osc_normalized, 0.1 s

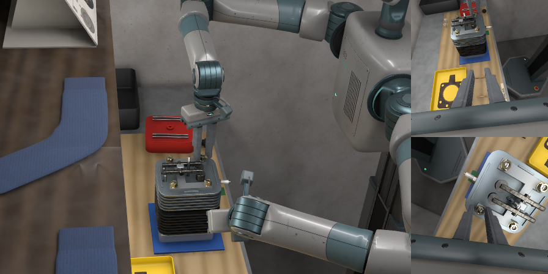R 494 -57 235, -1 0 -100, 94 33 -1, 25. L 502 324 327, 0 -71 -71, -100 0 0, 24. Base. Camera 796 1455 1394, -16 -80 -58, -99 15 6

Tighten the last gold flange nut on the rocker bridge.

[0.000, 0.000, 0.000, -0.004, 0.000, 0.334, 0.60, 0.000, 0.000, 0.000, 0.000, 0.000, 0.000, 0.62, 0.000, 0.000, 0.000]
